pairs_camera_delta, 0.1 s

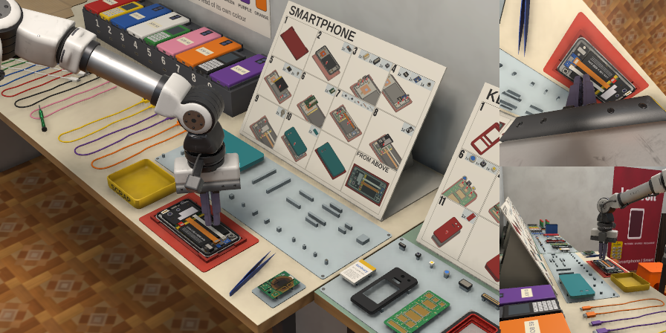R -67 91 1495, 6 83 56, -100 8 -1, 4. Camera 949, -5 -83 -56

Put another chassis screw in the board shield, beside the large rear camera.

position x=-49 y=-9 z=+19 rotation rx=-1.6 ry=-15.7 rz=-10.6 grip=+2
